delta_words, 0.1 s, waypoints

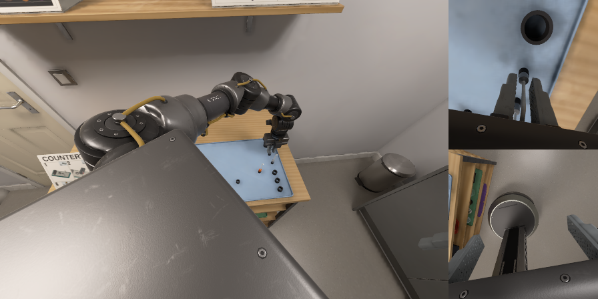R 409 339 -12, 0 100 0, 62 0 -78, 110. L 251 704 508, 0 100 0, 100 0 10, 18. Base. Head 52 54. Camera 752, 0 81 59, 100 0 0

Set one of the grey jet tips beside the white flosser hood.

R right 0 L up 1 tipaway 0 B499500500 E495500
